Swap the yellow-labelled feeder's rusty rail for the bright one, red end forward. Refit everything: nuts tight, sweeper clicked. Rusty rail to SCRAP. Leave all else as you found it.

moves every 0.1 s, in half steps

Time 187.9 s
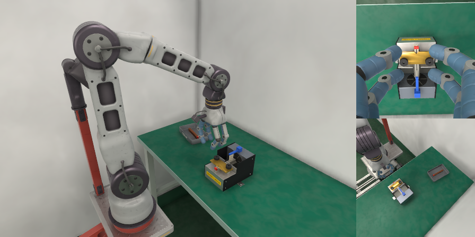C528 R529620433500600501444499583034t518475646i518525647m482525647r482475647e447523399

done
